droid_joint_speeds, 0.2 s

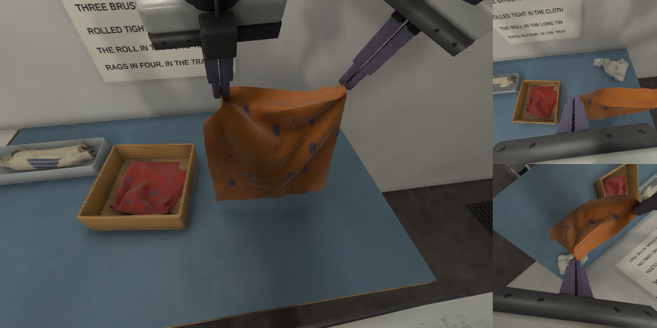R joints 121 63 -89 116 100 -89 -76, 457 -247 331, 41 12 -90, 66 64 39, 3. L joints 112 9 -80 96 86 -98 88, 466 -29 331, 47 -2 -88, 1 -100 2, 2. Torso joints 375. Base. Head -10 50. Camera 146 -14 520, 63 -11 -77, -18 -98 0

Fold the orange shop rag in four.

[0.00, 0.00, 0.00, 0.00, 0.00, 0.00, 0.00, 0.97, 0.00, 0.00, 0.00, 0.00, 0.00, 0.00, 0.00, 0.97, 0.000, 0.000, 0.000, 0.00, 0.00, 0.00]
